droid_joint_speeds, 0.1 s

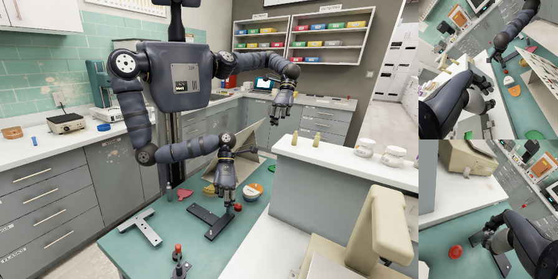R joints 16 0 -56 95 -26 -105 87, 435 -2 81, 3 0 -100, 78 -63 2, 14, tips 15 32 124, 24 62 125, 5 59 125, -10 43 56, -22 42 51. L joints 48 97 -55 129 112 -50 -39, 359 300 310, 0 0 -100, -44 90 0, 16, tips 15 -32 124, 23 -62 125, 6 -63 125, -10 -40 66, -21 -39 59. Torso joints 907. Base. Camera 867 -377 566, -77 51 -39, 55 84 1

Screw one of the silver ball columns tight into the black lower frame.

[0.01, -0.03, 0.01, -0.05, -0.01, -0.02, 0.03, 1.00, 0.000, 0.000, 0.000, 0.000, 0.000, 0.000, 0.000, 0.000, 0.000, 0.000, 0.000, 0.000, 0.000, 0.000, 0.000, 0.00, 0.01, -0.01, -0.01, 0.02, 0.00, -0.02, 0.83, 0.000, 0.000, 0.000, 0.000, 0.000, 0.000, 0.000, 0.000, 0.000, 0.000, 0.000, 0.000, 0.000, 0.000, 0.000, 0.000, 0.000, 0.000, 0.00]
